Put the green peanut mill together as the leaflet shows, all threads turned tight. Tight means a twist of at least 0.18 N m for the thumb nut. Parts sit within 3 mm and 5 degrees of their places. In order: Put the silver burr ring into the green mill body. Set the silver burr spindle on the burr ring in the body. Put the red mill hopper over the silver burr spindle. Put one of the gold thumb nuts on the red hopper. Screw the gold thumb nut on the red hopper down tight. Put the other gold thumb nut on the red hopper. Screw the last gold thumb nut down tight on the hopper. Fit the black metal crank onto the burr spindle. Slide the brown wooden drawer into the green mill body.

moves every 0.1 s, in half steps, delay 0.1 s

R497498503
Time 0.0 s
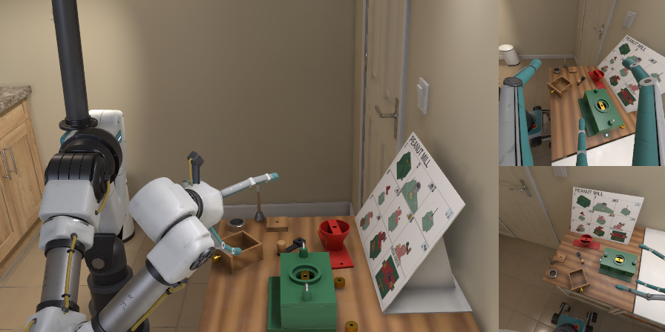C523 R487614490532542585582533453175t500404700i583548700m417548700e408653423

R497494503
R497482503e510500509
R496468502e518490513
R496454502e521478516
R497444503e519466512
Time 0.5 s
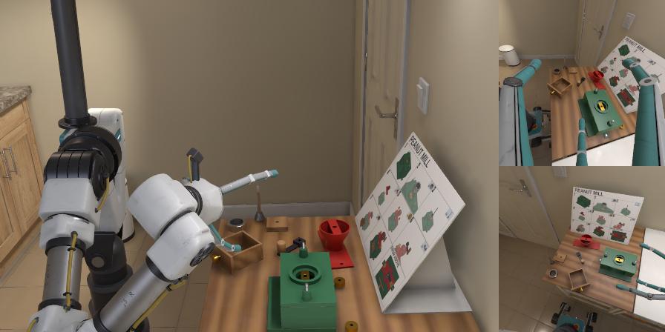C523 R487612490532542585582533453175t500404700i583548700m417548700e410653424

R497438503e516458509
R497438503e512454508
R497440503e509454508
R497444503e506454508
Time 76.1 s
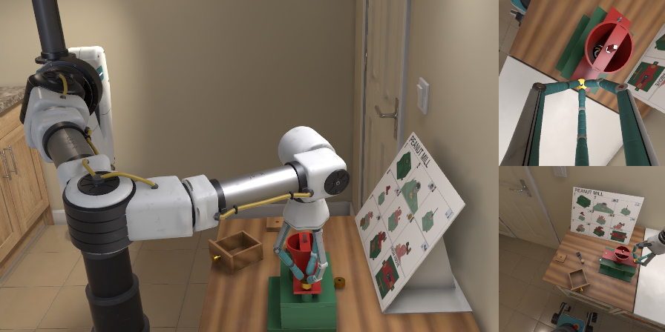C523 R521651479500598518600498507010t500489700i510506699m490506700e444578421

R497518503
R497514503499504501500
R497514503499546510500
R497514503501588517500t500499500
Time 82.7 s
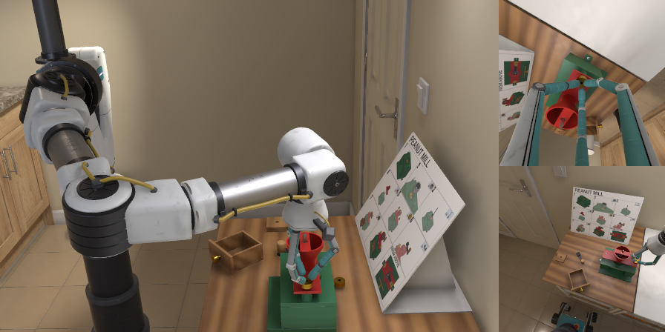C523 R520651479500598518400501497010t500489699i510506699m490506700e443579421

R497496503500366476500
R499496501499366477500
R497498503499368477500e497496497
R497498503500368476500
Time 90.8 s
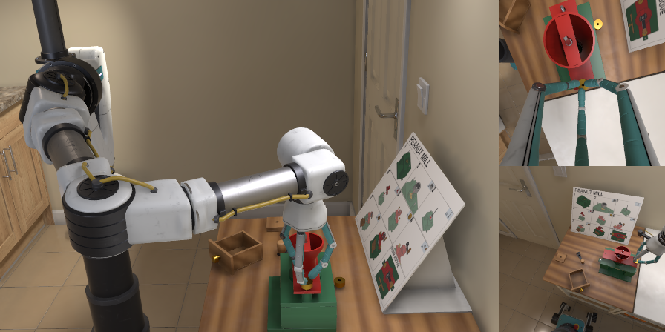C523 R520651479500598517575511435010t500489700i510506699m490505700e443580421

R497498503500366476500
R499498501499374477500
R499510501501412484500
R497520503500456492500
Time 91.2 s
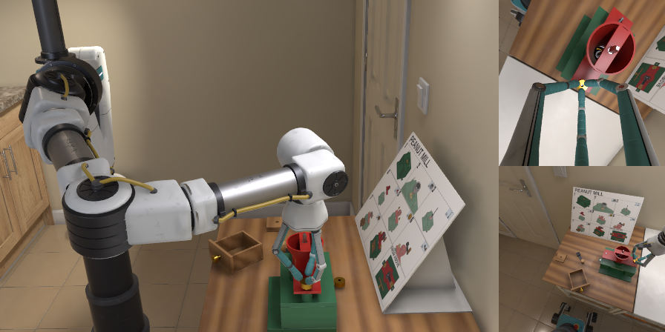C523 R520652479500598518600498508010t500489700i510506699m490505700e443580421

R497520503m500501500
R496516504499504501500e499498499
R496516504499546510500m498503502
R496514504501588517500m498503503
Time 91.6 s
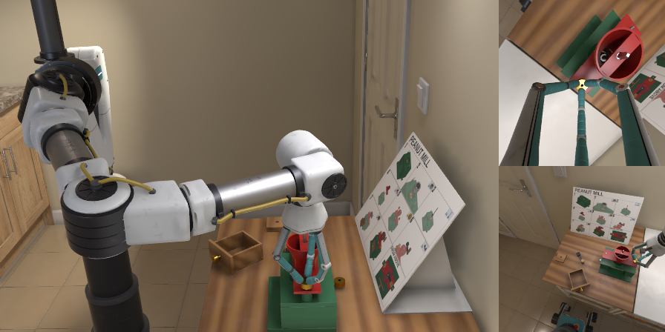C523 R521652479501598517599496516009t500489699i510506699m492504697e443580421

R496514504501620523500m497503504
R495514506501632525500
R495514506501634525500m495503505
R495514506501634525500i500500501m493504505
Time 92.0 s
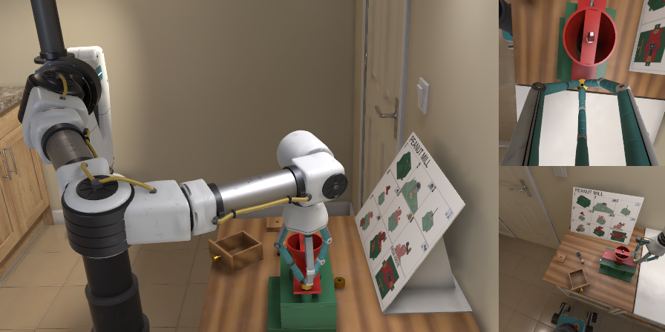C523 R521653479501598517586508449008t500488700i510506699m494504697e443580422

R496514504501634525500i499500501m492504505
R494514503501636525500m490504505
R493514502500636527500i498503501m489504505
R493516502500636527500i498504501m487504505e499498499
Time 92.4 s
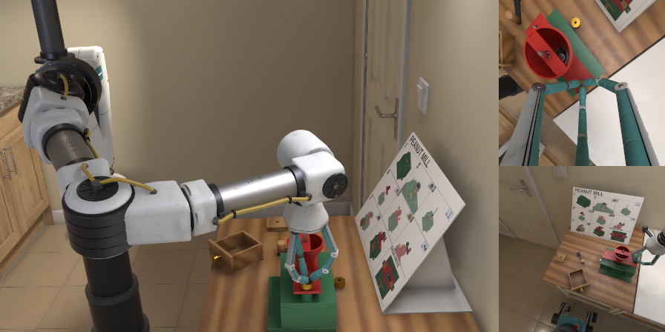C523 R521652479501598518520517404006t500488700i510503699m496505698e443580422

R493516502500634527500i499505501m486505505
R490516502500634527500i499506502m485505505
R489516503501634525500m484505505
R489516503503636527500i499507503m484505505
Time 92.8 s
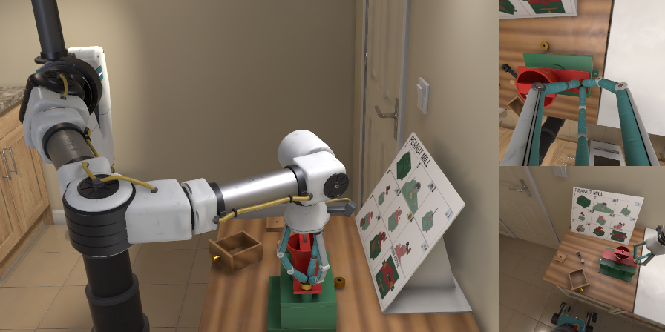C523 R522652479502598517442515420006t500488700i509502698m494504699e444580422

R489516506503636527500i500508503m485506505
R490516508501636528500i500509503
R490514508500634527500
R493514507500634527500i504507504m492507503
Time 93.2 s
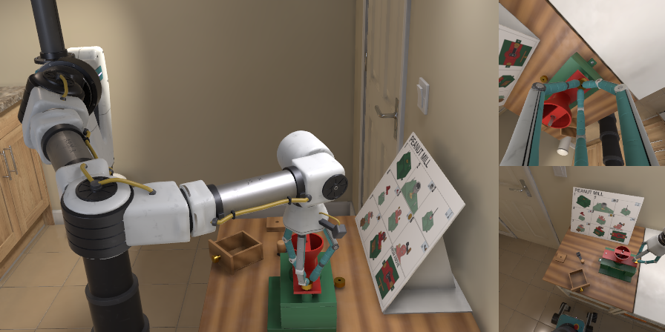C523 R521653478501598518400501499014t500488700i505505697m480509703e443580422

R495514506501634525500i506507505m506499498
R493514505501634525500i507507504m510496496
R493514505501636525500i508507504m508495496e499498499
R492514506500636527500i509507504m504497497e499500499
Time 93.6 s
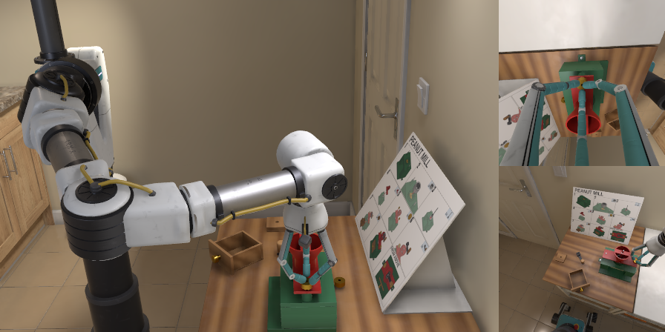C523 R521652478502598518424490564009t500489699i506505698m488507700e443581422

R492514506501636528500m502499500e500500500
R492514506503634527500i510507505m500500501e497506500
R493514507503634527500i510506504
R492514509501634525500i510504503
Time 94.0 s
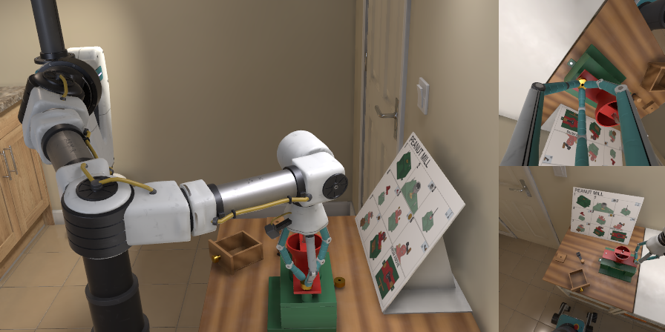C523 R521652478501598517497483598009t500489699i508508700m490506700e443580421

R492514509501634525500
R493514507501628525500t500500502i507502502
R493514507502590518500i496496498
Rt500500501i494495497
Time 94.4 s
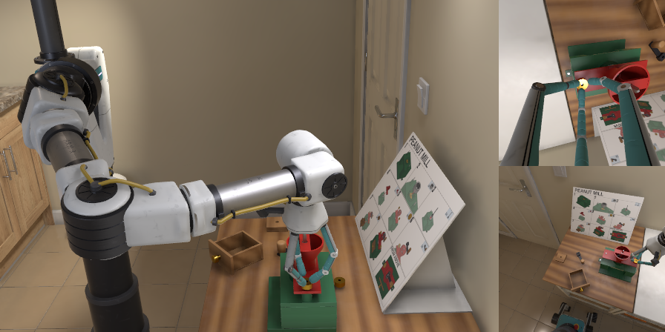C523 R521652478501599517569487571016t500489700i517511703m490505699e443580422

R496516507500516506500i494496497
Ri497498499m500501501
hold
R493514507
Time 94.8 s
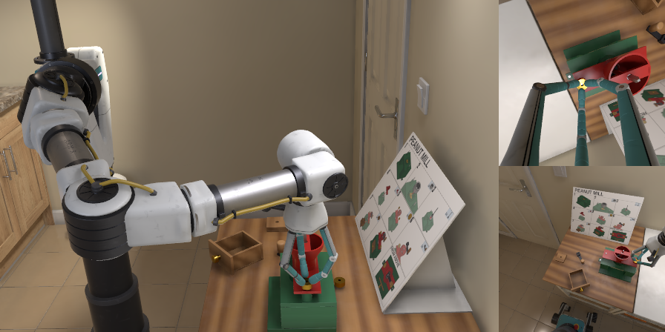C523 R521652478501599517578489562010t500489700i510506700m490505699e443581422

R493504507
R493494507501492499500
R496492507501456493500t500499500
R496492504501412484500
R497494503500382479500
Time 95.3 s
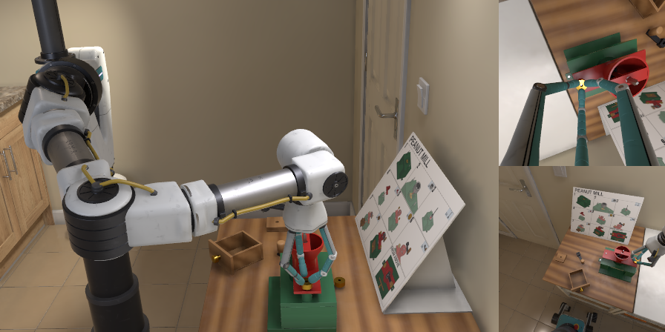C523 R520652479501598517572488568011t500488700i510506700m490506700e443581422

R497496503499372477500t500501499
R497498503499368477500
R497498503500368476500
R499498501500368476500e497494497
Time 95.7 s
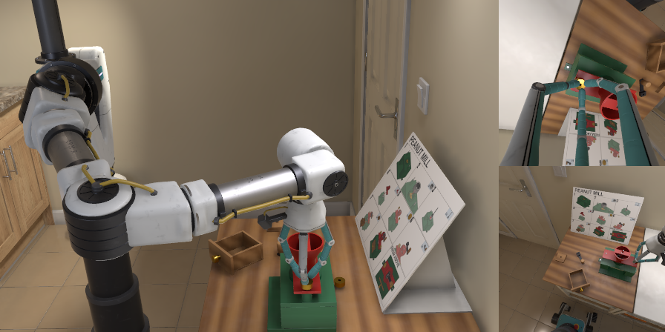C523 R520652479500598518504482598011t500488699i510506700m490506700e443581422

R497496500500368476500
R499496501499366475500
R497498503499366475500
R497498503499368475500
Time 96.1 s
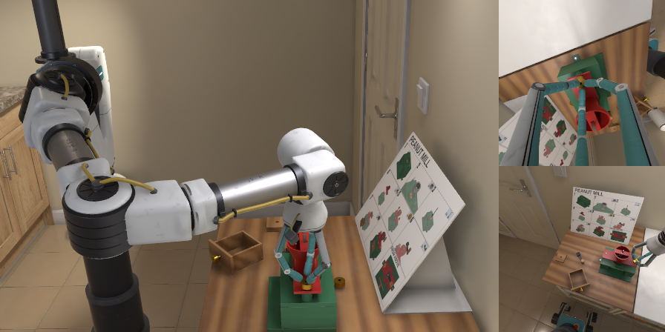C523 R520651479500598518429487570011t500488699i510506700m490506700e443580421

R497498503500368476500
R499498501499368477500
R499498501499368477500
R497498503500368476500
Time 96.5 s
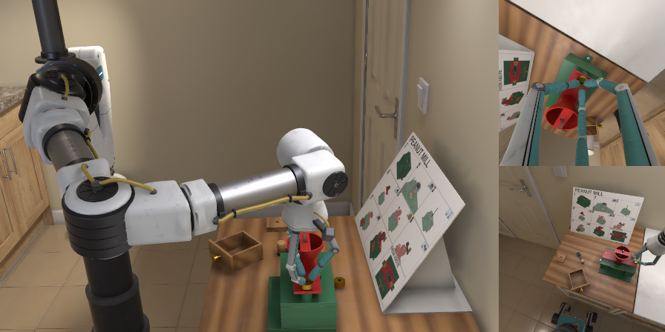C523 R520652479500598518400501496011t500488699i510506700m490506700e443580422

R497496503500366476500
R496496502499366475500e497496497
R497496503499368475500
R497498503500368476500
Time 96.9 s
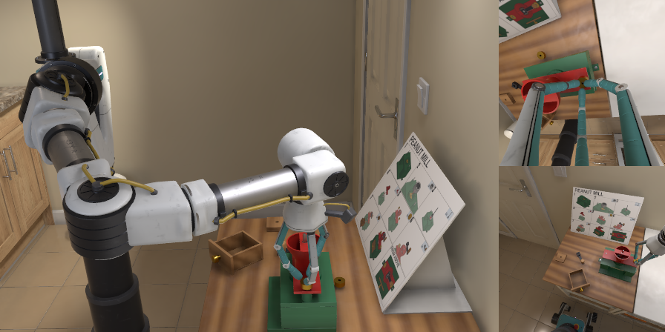C523 R520651479500598518436514425011t500488699i510506700m490506700e443580422

R499498501500368476500
R499498501500366476500
R499498501500368476500
R497498503500368476500e497496497
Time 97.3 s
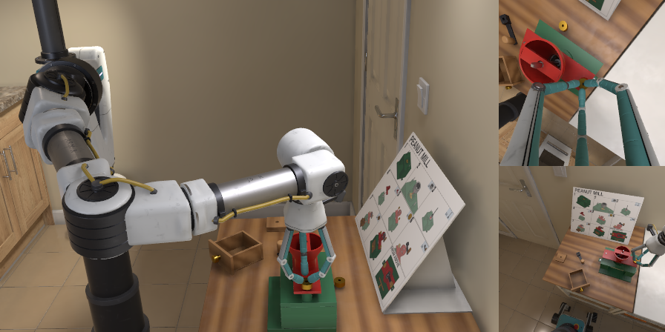C523 R520652479500598518513518402011t500488699i510506700m490506700e443580421

R497498503500368476500
R497496503499366475500
R497496503497366476500
R499496501497368476500
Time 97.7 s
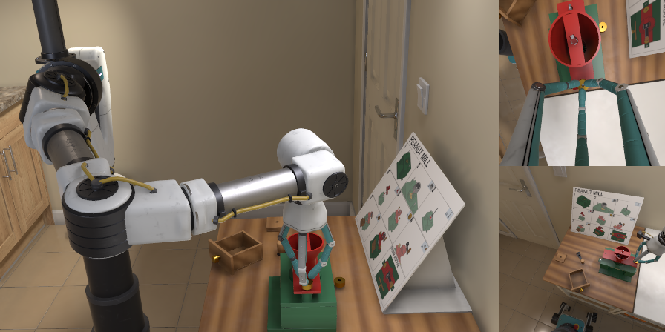C523 R520652479500598518581510443011t500488699i510506700m490506700e443580421

R499500501499376477500
R499510501501412484500
R496520502
R497520503
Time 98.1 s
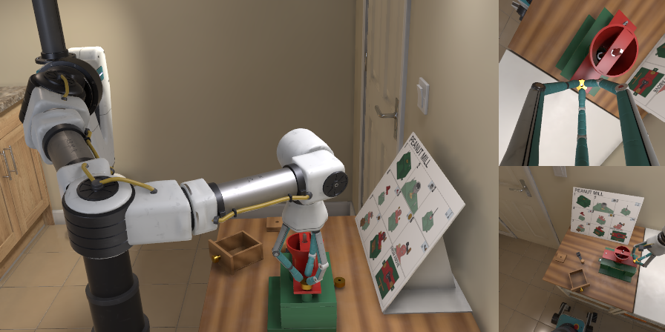C523 R521652479501598518599497512010t500488699i510506700m490506700e443580421

R496518504500504503500m499501501
R495514506499544510500
R495514506500588518500m497502503
R495514506501620523500e500500500
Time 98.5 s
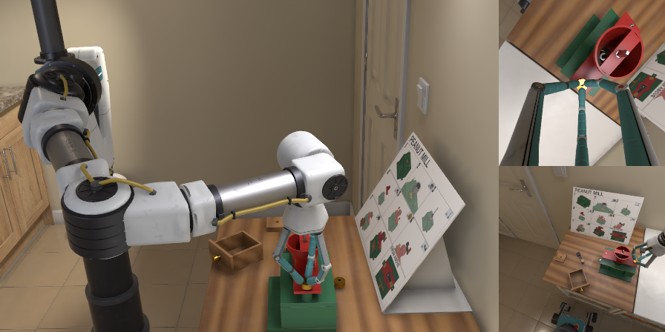C523 R521653478501598518599497511009t500488699i510506700m493505697e443580422

R495514506501632525500m495501504
R495514506501634525500
R493514505501634525500m493502504
R493514505501634525500m493503505
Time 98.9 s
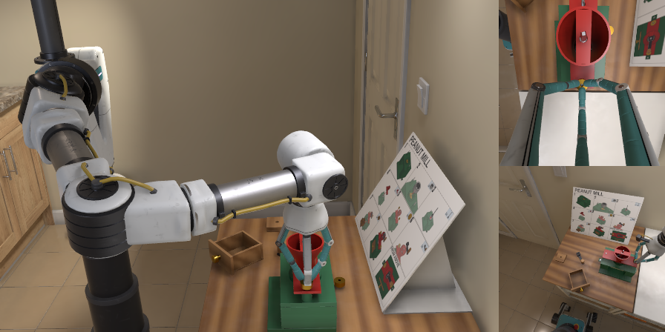C523 R521653479501598518580510441007t500488699i509505699m493504697e443580422

R493514505501636525500m492503505
R494516503500636527500i500502501m491503505
R494516503500636527500m489503505
R492516503500634527500m488503505
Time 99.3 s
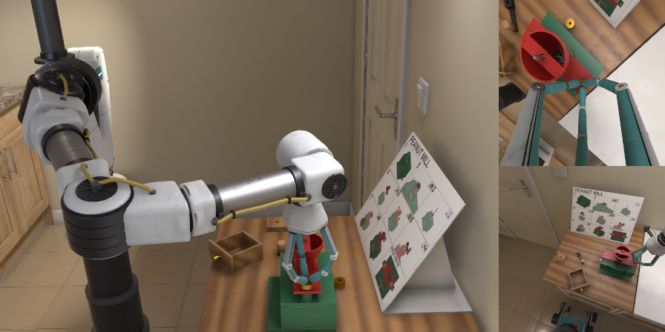C523 R521652479502598518510518402007t500488699i510504699m495505698e443580422

R492516503501634525500i500504502m487504505
R490516505503634527500i500505502m486504505e494502497
R490516505503636527500i501506502m485504505e499498499
R490516505501636528500i501508503m484504505
